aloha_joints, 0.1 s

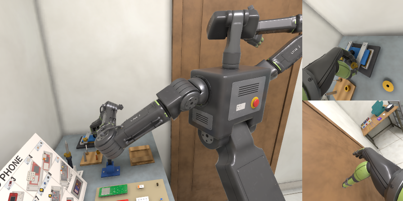R joints 34 144 30 141 -81 115 15, 216 -383 586, 82 -55 -14, -57 -80 -20, 96, tips 15 -12 123, 21 106 124, 4 106 125, -13 107 122, -28 104 102. L joints 22 57 -23 100 30 -75 53, 498 434 60, -2 2 -100, -87 -50 0, 18, tips 16 -31 124, 24 -64 125, 6 -64 125, -10 -40 62, -21 -40 56. Torso joints 432. Base. Camera -447 625 578, 83 -46 -32, -49 -87 -2
[0.381, 0.988, -0.404, 1.746, 0.529, -1.312, 0.922, 0.19, 0.016, -0.031, 0.124, 0.024, -0.064, 0.125, 0.006, -0.064, 0.125, -0.010, -0.040, 0.062, -0.021, -0.040, 0.056, 0.589, 2.515, 0.529, 2.455, -1.416, 2.007, 0.262, 1.00, 0.015, -0.012, 0.123, 0.021, 0.106, 0.124, 0.004, 0.106, 0.125, -0.013, 0.107, 0.122, -0.028, 0.104, 0.102, 0.432, 0.000, 0.000, 0.000]

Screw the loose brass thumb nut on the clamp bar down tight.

[0.358, 1.118, -0.429, 1.683, 0.872, -1.003, 0.451, 0.03, 0.016, -0.041, 0.121, 0.023, -0.057, 0.123, 0.006, -0.058, 0.123, -0.010, -0.040, 0.059, -0.021, -0.040, 0.054, 0.589, 2.514, 0.528, 2.458, -1.416, 2.007, 0.265, 1.00, 0.015, -0.012, 0.123, 0.021, 0.106, 0.124, 0.004, 0.106, 0.125, -0.013, 0.107, 0.122, -0.028, 0.104, 0.102, 0.433, 0.000, 0.000, 0.000]
